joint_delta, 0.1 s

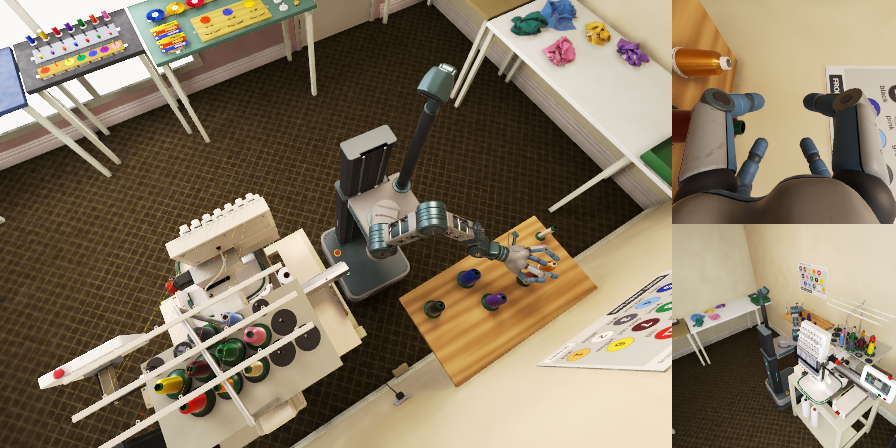R joints 40 -102 21 114 23 -41 61, 567 369 171, 72 70 -3, 51 -49 71, 76, tips 0 -47 158, 47 0 158, 0 47 158, -47 0 157. Torso joints 591. Base. Camera 480 -475 1338, -33 18 -93, 45 89 1

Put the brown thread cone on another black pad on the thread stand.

R505499518508504475510501t500501500i500500500m500500500r500500500 B500500500
